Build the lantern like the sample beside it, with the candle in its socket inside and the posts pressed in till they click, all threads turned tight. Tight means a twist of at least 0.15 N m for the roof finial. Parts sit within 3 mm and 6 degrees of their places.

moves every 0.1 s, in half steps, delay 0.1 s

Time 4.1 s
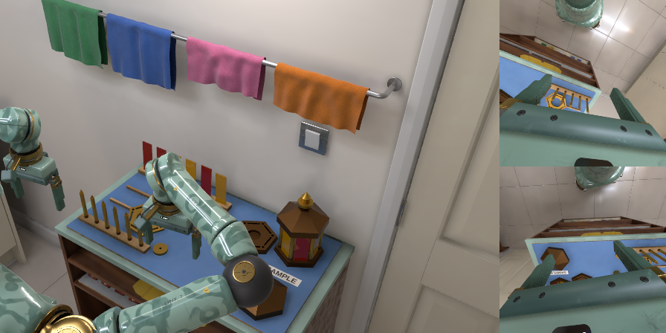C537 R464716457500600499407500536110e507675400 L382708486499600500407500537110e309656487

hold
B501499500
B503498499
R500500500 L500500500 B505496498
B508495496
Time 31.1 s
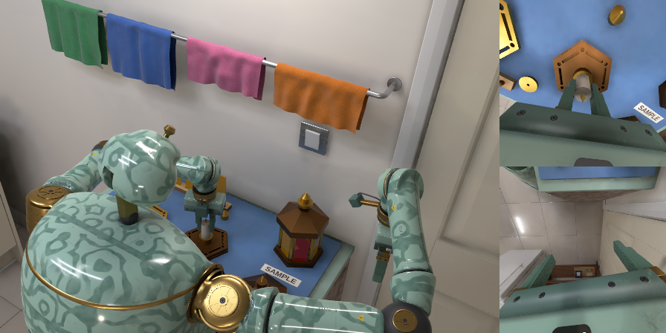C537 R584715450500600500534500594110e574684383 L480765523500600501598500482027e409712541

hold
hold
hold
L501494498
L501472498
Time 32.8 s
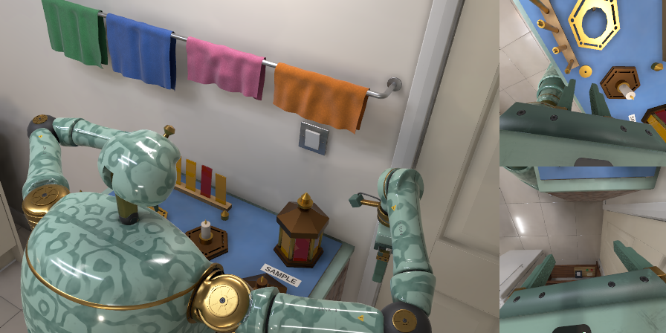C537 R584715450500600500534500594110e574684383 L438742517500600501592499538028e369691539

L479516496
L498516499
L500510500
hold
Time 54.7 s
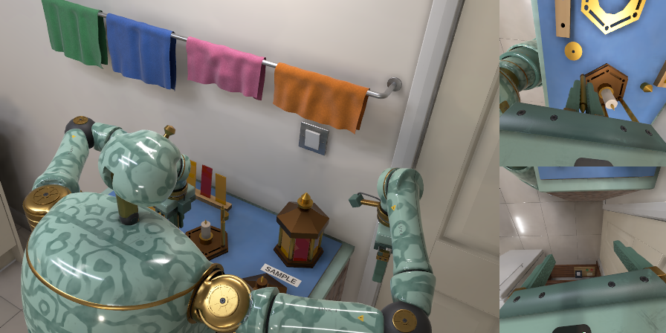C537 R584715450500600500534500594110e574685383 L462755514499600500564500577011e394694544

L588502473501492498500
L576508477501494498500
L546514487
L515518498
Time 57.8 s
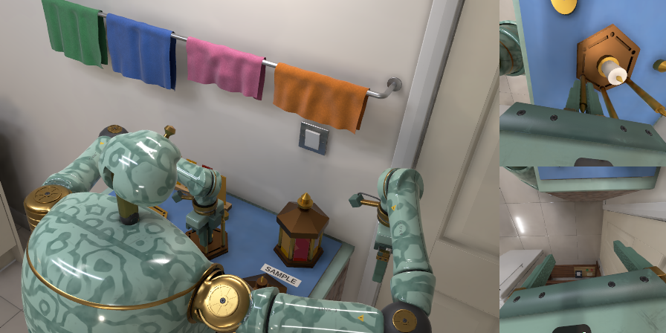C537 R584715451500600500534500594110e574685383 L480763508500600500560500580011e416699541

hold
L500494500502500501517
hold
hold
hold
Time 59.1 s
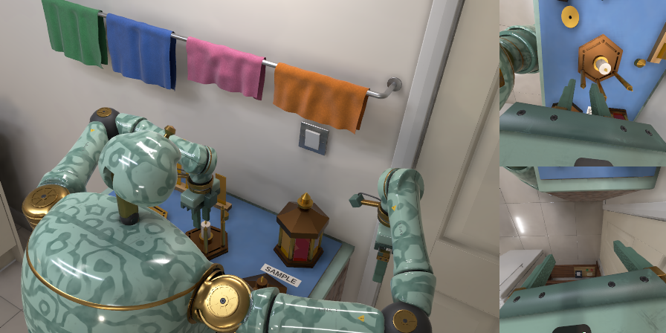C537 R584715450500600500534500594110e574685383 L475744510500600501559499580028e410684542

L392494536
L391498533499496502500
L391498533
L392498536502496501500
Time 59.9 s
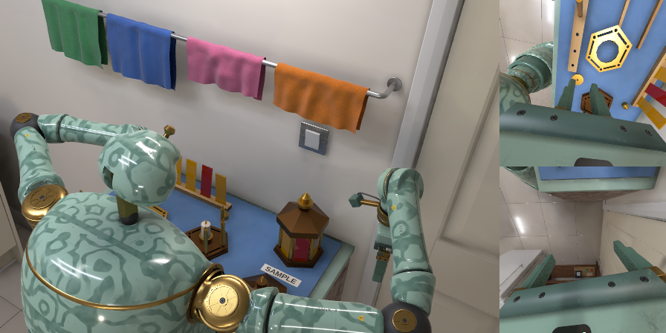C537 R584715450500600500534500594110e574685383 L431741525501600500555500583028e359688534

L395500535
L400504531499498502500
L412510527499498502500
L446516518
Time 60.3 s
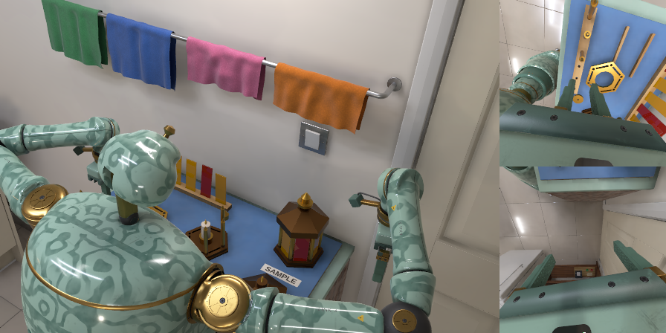C537 R584715450500600500534500594110e574685383 L410741532500600500554500584028e339693518

L479520508
L497516501
L500510500
hold
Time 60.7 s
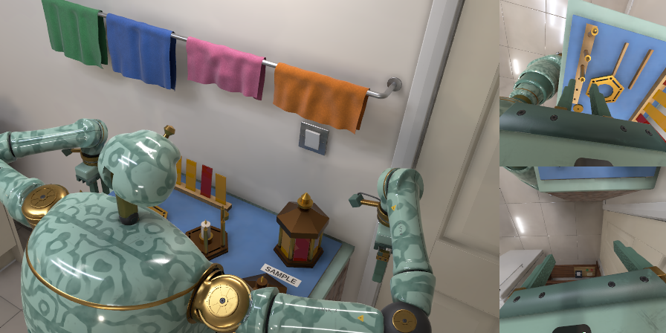C537 R584715450500600500534500594110e574685383 L403744535500600500553501585028e334696513

hold
hold
L498522499
L498544499
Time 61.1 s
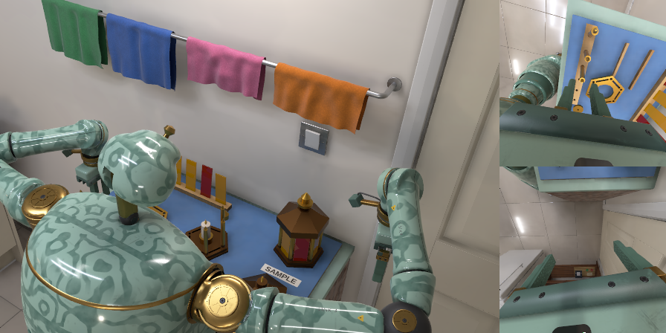C537 R584715450500600500534500594110e574685383 L403745535500600500553500585028e334696513

L498558499
L498562499
L498560499
L498554499
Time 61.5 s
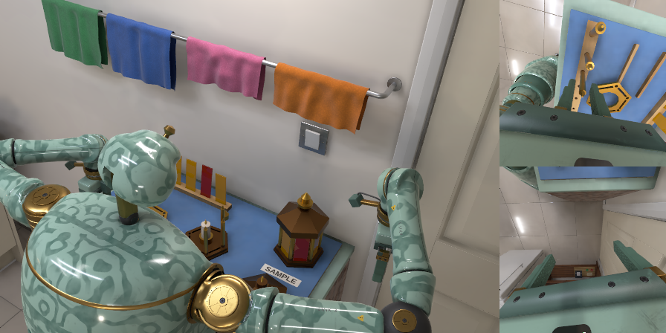C537 R584715450500600500534500594110e574685383 L403758534499600499553501585028e334697513

L500534500
L500514500
hold
hold
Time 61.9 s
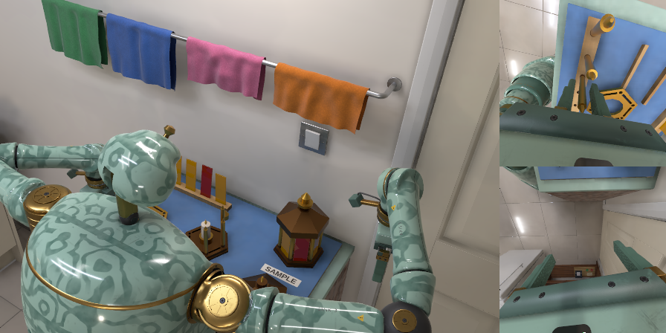C537 R584715450500600500534500594110e574685383 L403764534500600499553501585028e334698513

L500500500500498500472
L500500500
L498500499500500500500
hold
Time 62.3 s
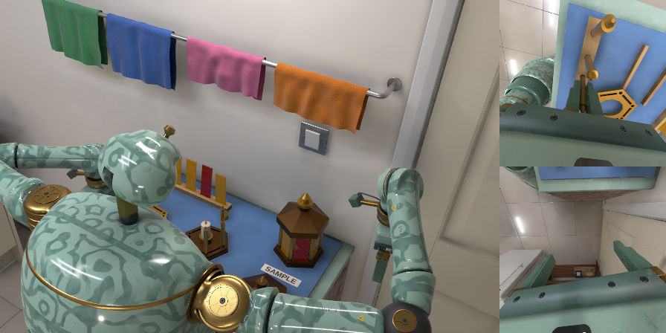C537 R584715450500600500534500594110e574685383 L403764534499600499553501585011e334698513

L500496500
L501482498
L506466499
L533458500
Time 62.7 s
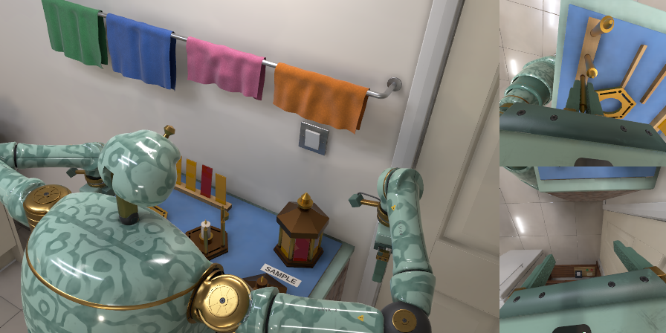C537 R584715450500600500534500594110e574685383 L403762534500600500553501585011e334698513

L567458502500498500500
L592468504
L604478504500498500500e593478581
L608486505
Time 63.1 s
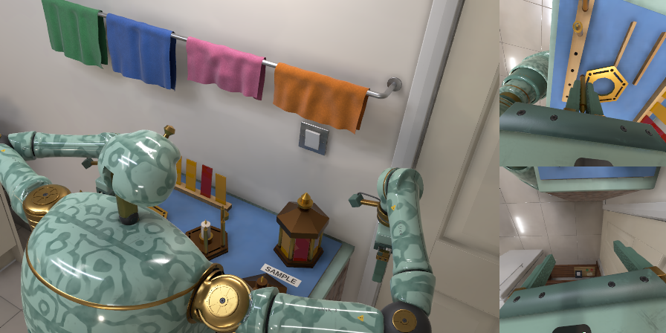C537 R584715451500600500534500594110e574685383 L418754535499600500552501585011e343696523

L608490505501498498500
L608496505501496498500
L608500505
L609502503
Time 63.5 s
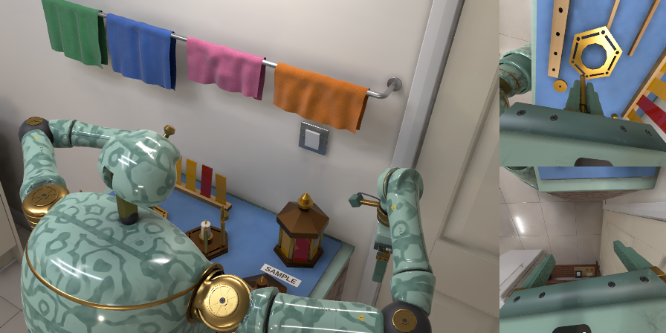C537 R584715450500600500534500594110e574684383 L441753536499600500550501587011e366692538

L609504503499498497500
L609504503501496498500
L608504505501496498500
L601510505
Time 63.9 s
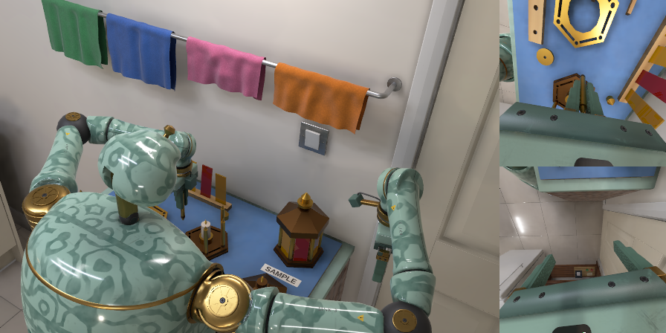C537 R584715450500600500534500594110e574684383 L464754537498600500548501587011e390691543

L587516505
L550520503501498498500
L518520502
L499516502
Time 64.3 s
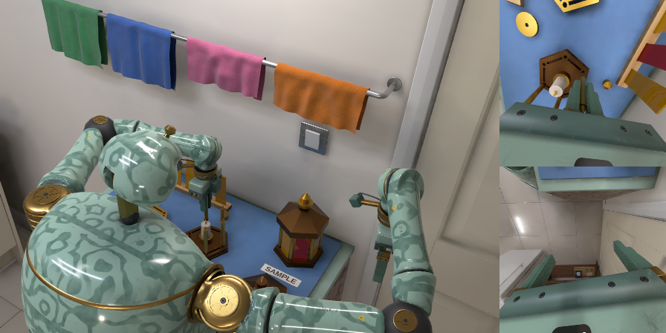C537 R584715450500600500534500594110e574684383 L479757537499600500547501588011e407693543

L497510501
hold
hold
hold
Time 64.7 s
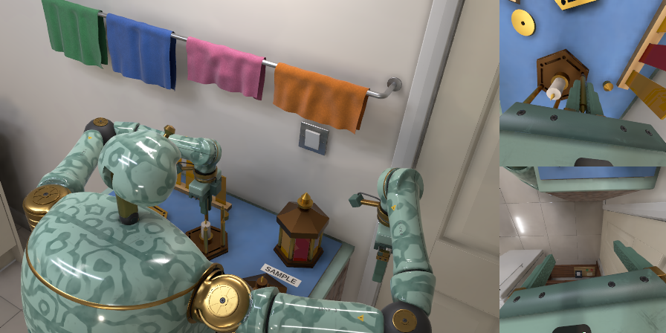C537 R584715450500600500534500594110e574684383 L479759537499600500547500588011e407695543

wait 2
L498504499
L498510499
L497516501
L498518499
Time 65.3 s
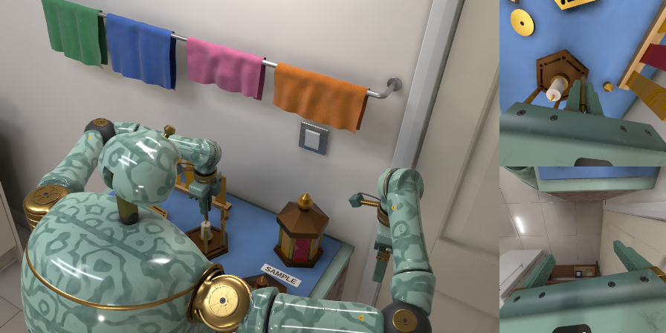C537 R584715450500600500534500594110e574684383 L479760537499600500547500588011e407695543

hold
L500502500
hold
hold
L500514500
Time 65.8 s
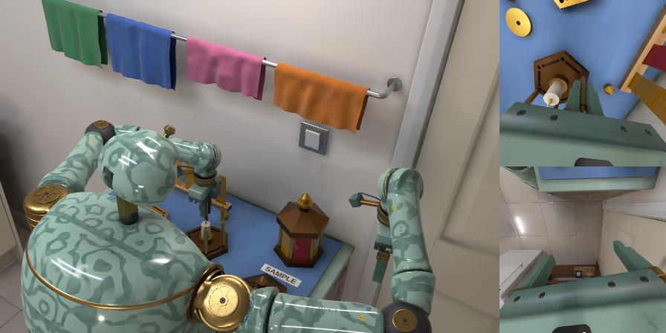C537 R584715450500600500534500594110e574684383 L478763537499600500547500588011e407697543

L500526500
L500522500
L500522500
hold
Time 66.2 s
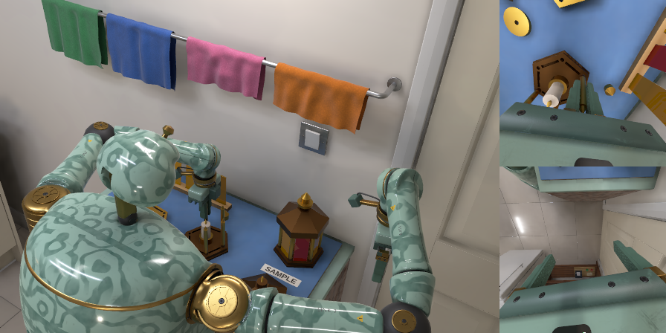C537 R583715450500600500534500594110e574684383 L478764537500600500547500588011e407698543

hold
L500508500
L500498500
L501496498
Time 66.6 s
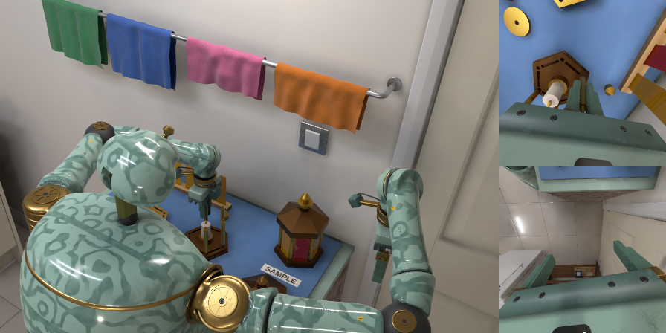C537 R584715450500600500534500594110e574685383 L478764537500600500547500588011e407698543

L501494498
hold
hold
L501494498500500500517
hold
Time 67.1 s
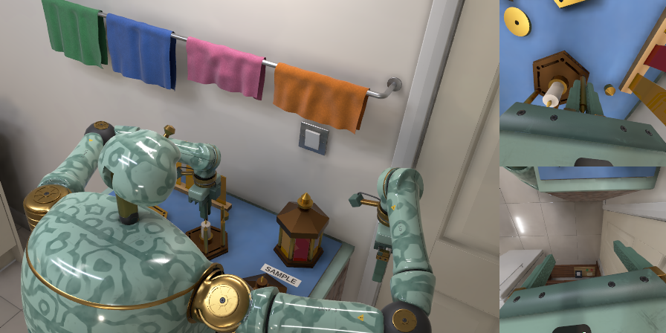C537 R584715451500600500534500594110e574685383 L478764537499600500547500588011e407698543

hold
hold
L497496501
L498474499
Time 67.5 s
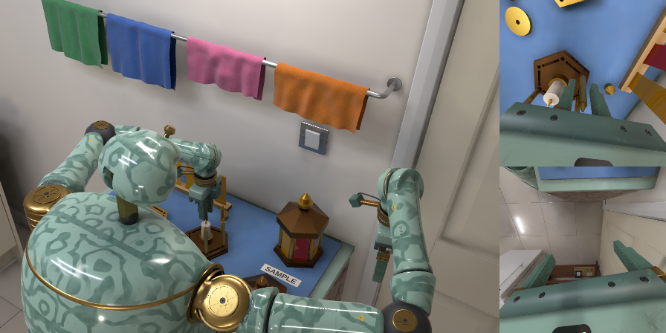C537 R584715450500600500534500594110e574684383 L479763537499600500547501588028e407697543

L498444499
L491416499
L477406499
L442428501500502500500
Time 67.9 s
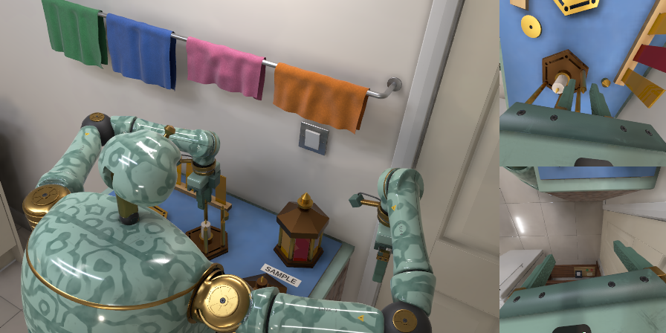C537 R584715450500600500534500594110e574684383 L477750537500600500547500588028e406691543

L406462502
L386486504500502500500
L382496503499504502500
L383498501
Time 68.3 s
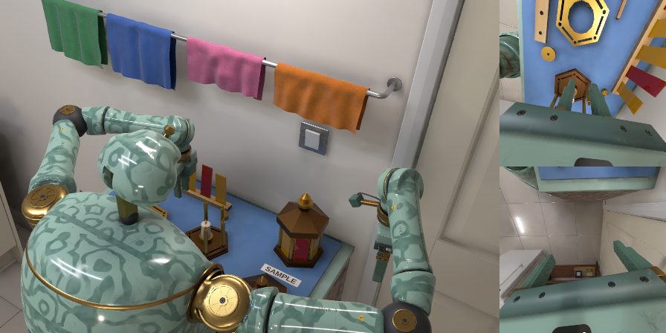C537 R584715451500600500534500594110e574685383 L458742538500600500549499587028e388685543

L383498501499502502500
L382498503499502502500
L382498503499504502500
L382498503
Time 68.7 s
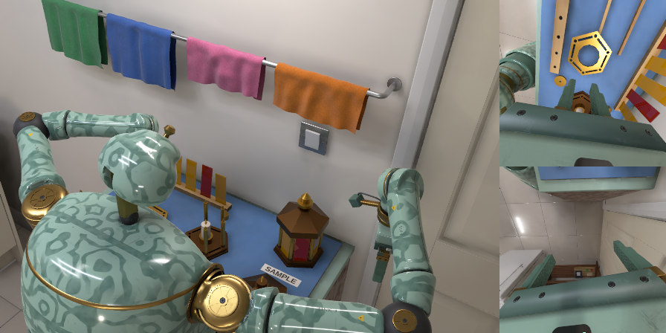C537 R584715450500600500534500594110e574685383 L434741539500600500550500586028e364687536

L382498503499502502500
L382498503499502502500
L383498501499504502500
L390504501
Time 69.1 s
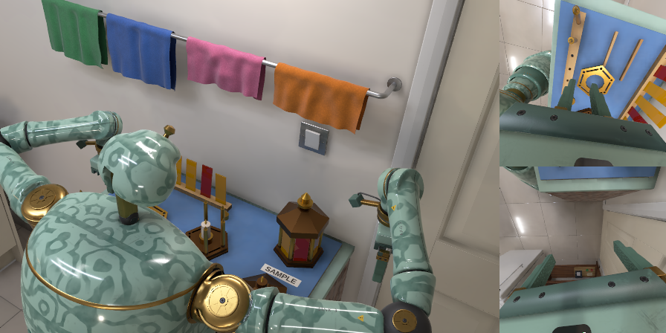C537 R584715450500600500534500594110e574685383 L409741540500600500552500585028e342692522

L404510503
L440516502
L477518499
L497516501
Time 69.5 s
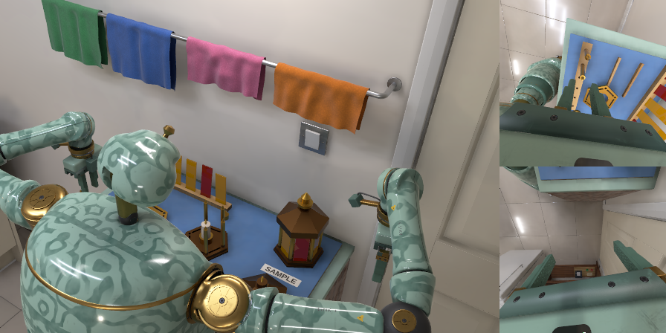C537 R584715450500600500534500594110e574684383 L393743540500600499553500585028e330697507

L500510500
hold
hold
L500500500
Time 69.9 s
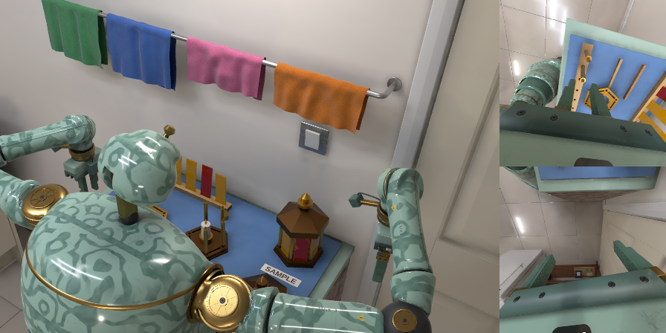C537 R584715450500600500534500594110e574684383 L393745540500600499553501585028e330697506

hold
hold
hold
L498520499
L500544500500502500500
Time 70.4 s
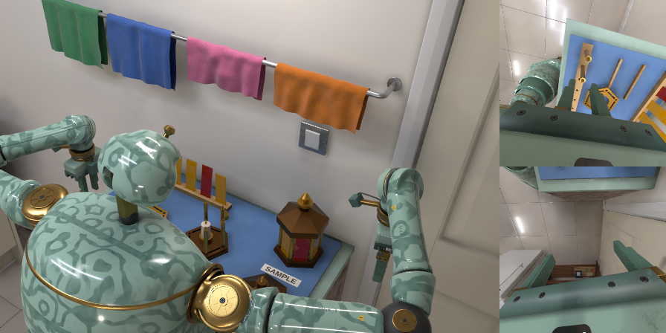C537 R584715450500600500534500594110e574684383 L393745540500600499553501585028e330697507

L500558500
L500562500
L500560500
L500554500
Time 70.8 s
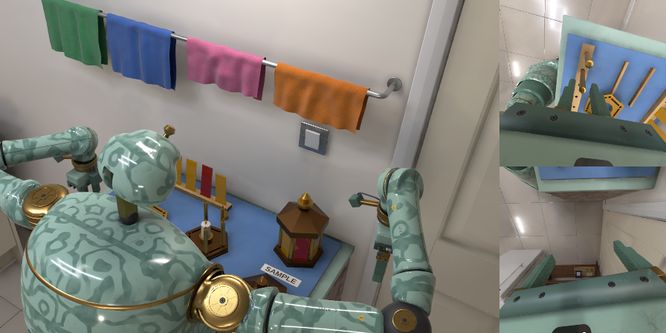C537 R584715450500600500534500594110e574684383 L393756540499600499554501584028e330698506

L500534500
L498514499
hold
hold
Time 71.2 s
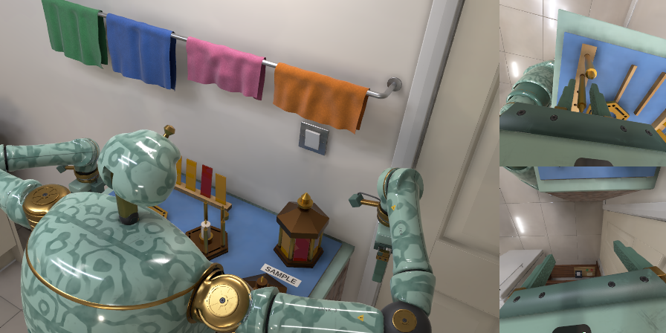C537 R584715450500600500534500594110e574684383 L393764540500600499554501584028e330698507

L501500498
L501500498500500500472
hold
hold
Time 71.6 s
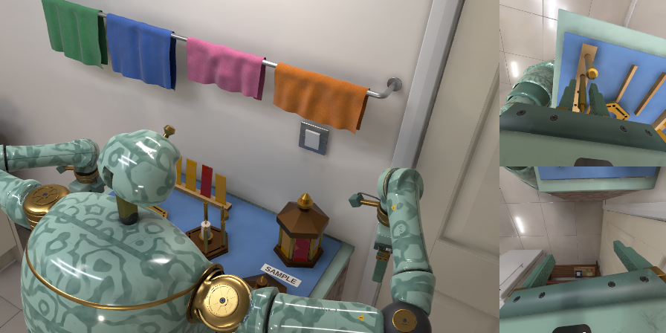C537 R584715450500600500534500594110e574684383 L393764540500600499554501584011e330698507

hold
L500490500
L500472500
L518460495
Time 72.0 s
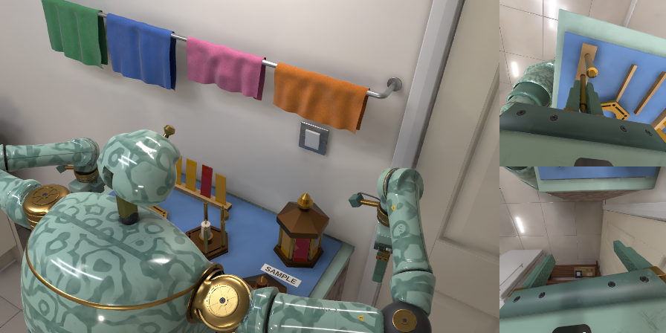C537 R584715450500600500534500594110e574684383 L393763540500600499554501584011e330698507

L550458482
L579464472
L597472467e559482575
L604482464e576476582
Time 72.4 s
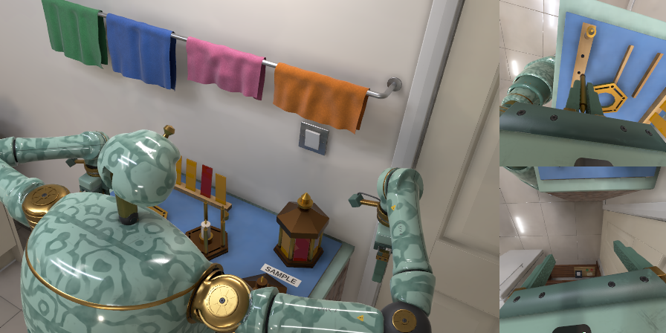C537 R584715450500600500534500594110e574684383 L405755536499600500554501584011e334697513

L605490465e589470580
L606496463
L606498463
L606500463
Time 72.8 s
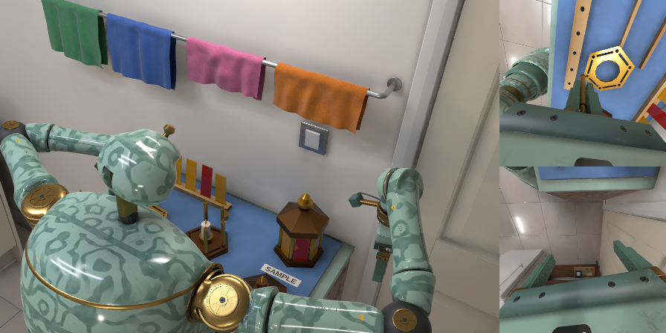C537 R584715451500600500534500594110e574684383 L428753529499600500554501584011e353691530

L608502464
L608504464
L606504463
L602506466501502498500
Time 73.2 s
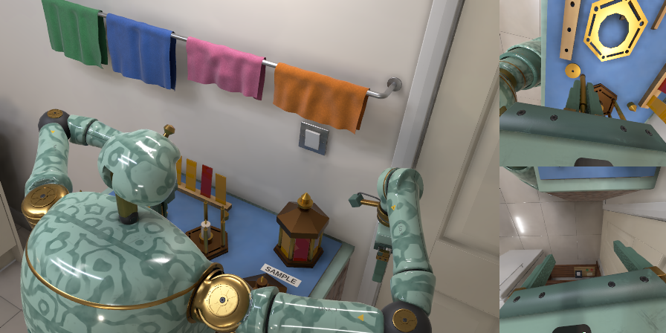C537 R584715450500600500534500594110e574684383 L450754521499600499554501584011e378688541

L594512467
L570518476
L535520489
L507518500
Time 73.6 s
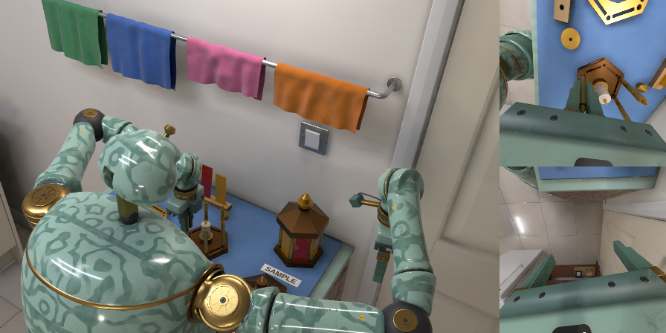C537 R584715450500600500534500594110e574684383 L467756515499600500554501584011e401687543

L497512501
hold
L500502500
hold
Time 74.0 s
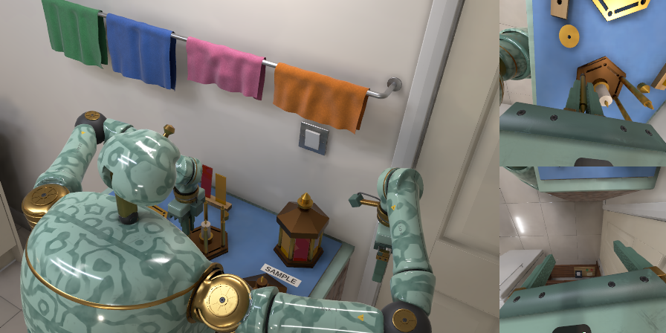C537 R584715450500600500534500594110e574684383 L467759515499600500554500584011e402689543

hold
hold
hold
L500504500
L500512500
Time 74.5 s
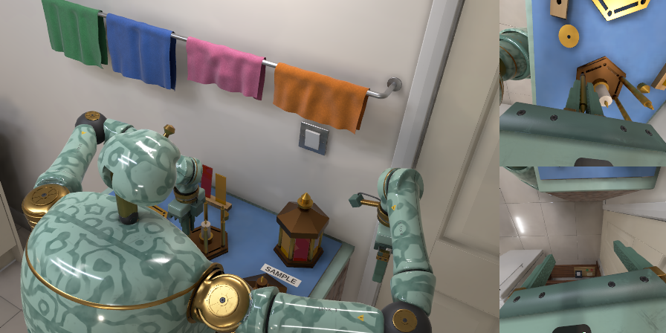C537 R584715450500600500534500594110e574684383 L467759515499600500554500584011e402690543

L498516499
L498516499
L498510499
L500504500
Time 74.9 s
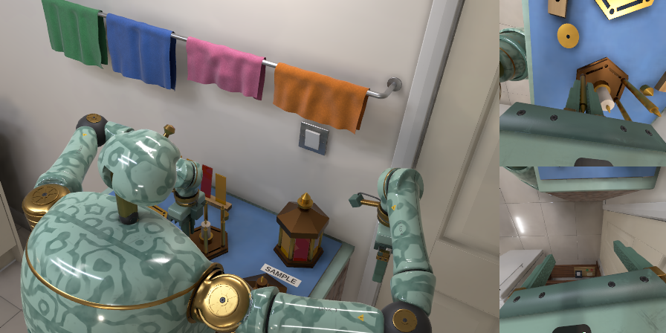C537 R584715450500600500534500594110e574684383 L467762515499600500555501584011e402692543

hold
hold
L500514500
L500526500
L498522499
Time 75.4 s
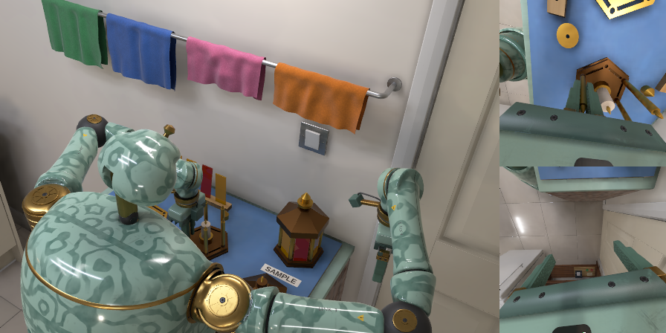C537 R584715450500600500534500594110e574684383 L467763515500600500555500584011e402693543

hold
hold
hold
L499508502
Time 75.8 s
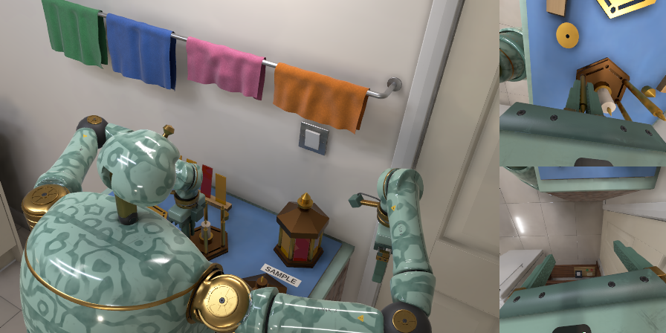C537 R584715450500600500534500594110e574684383 L467764515500600500555500584011e402693543

L500498500
L500494500
hold
hold
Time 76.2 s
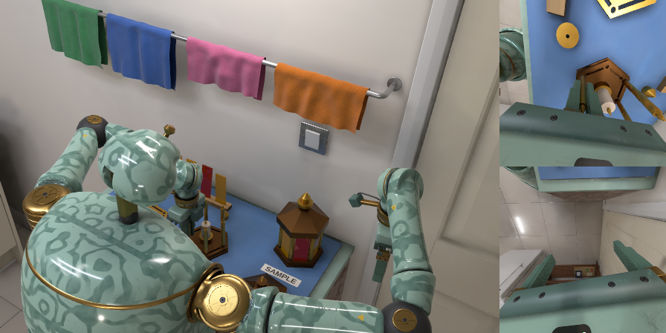C537 R584715451500600500534500594110e574684383 L467764515500600500555501584011e402693543

L500494500500500500517
hold
hold
hold
L498496499
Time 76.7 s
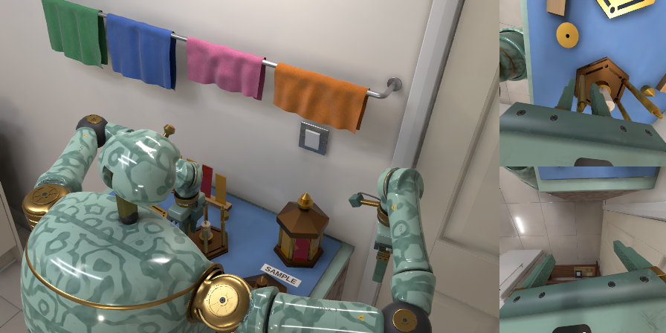C537 R584715450500600500534500594110e574684383 L467763515500600499555501584028e402692543

L498474499
L498446499
L492420502
L480412506
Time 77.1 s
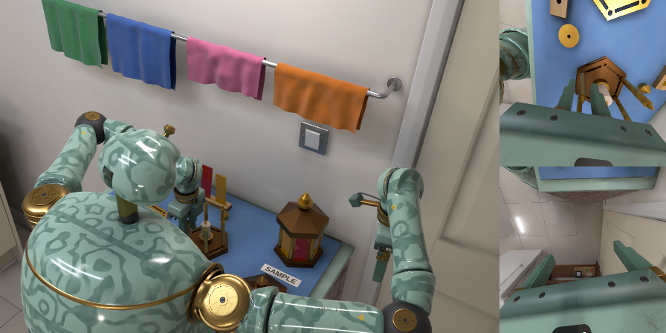C537 R584715451500600500534500594110e574684383 L467757515500600500554500584028e402688543

L449436517
L418468528
L402486535500498500500
L399494536
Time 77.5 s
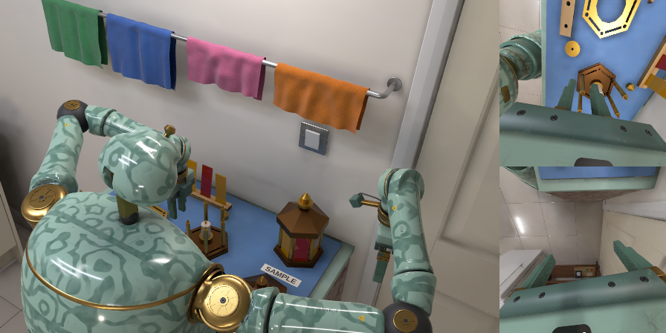C537 R584715450500600500534500594110e574684383 L458744519500600500554500584028e389680542

L399496536
L399496536
L398498537
L396498536
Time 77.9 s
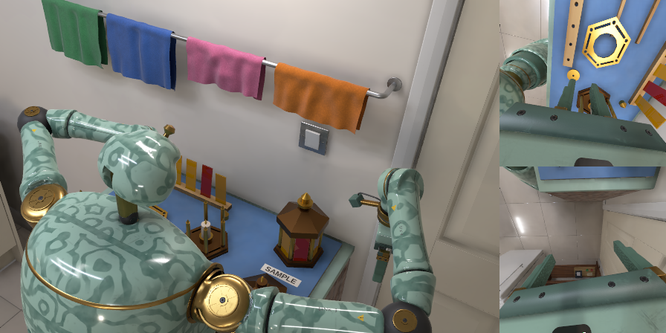C537 R584715450500600500534500594110e574684383 L437742526501600500554500584028e364684536

L396496536
L399496536
L399498536
L398498537
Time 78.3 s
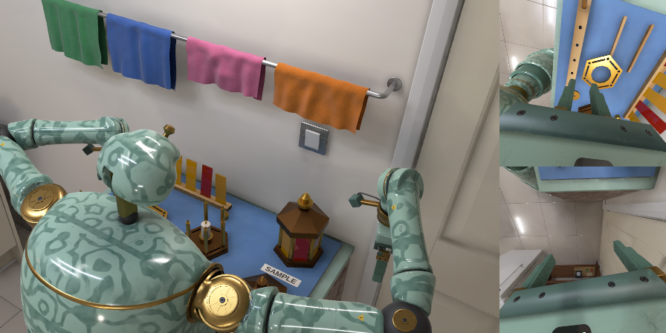C537 R584715450500600500534500594110e574684383 L416741534501600500554500584028e344690523

L398496537499498502500
L400498538
L405504534
L418510528e475524453
